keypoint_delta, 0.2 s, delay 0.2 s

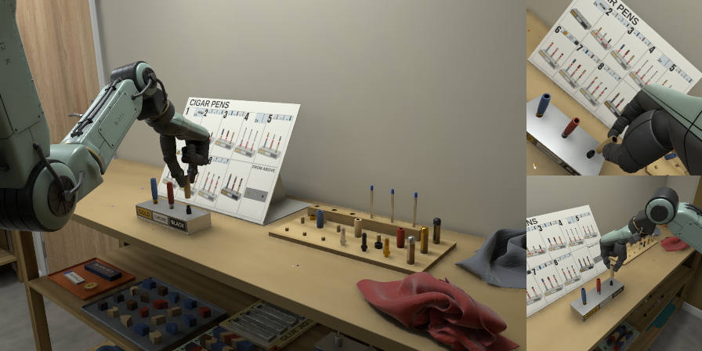R -185 290 1102, 3 100 3, 61 -4 79, 0, tips 19 43 148, 22 70 150, 8 54 76, -13 51 67. Camera 414, -1 26 97, 100 4 0

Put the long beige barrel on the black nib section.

R498515499503501508498501501t502512496i502487496m500500500r500500500
